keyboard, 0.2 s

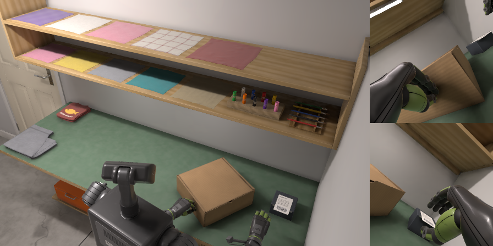R 354 1249 956, 33 63 71, 26 -78 57, 40, tips 15 20 124, 21 74 125, 4 75 125, -12 75 122, -27 77 109. L 48 1317 1073, 56 70 44, -53 71 -46, 0, tips 13 -42 123, 22 -50 125, 4 -49 125, -12 -51 122, -28 -53 109. Base. Camera 1384, 0 58 82, 100 0 0

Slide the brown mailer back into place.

L> d14 s1
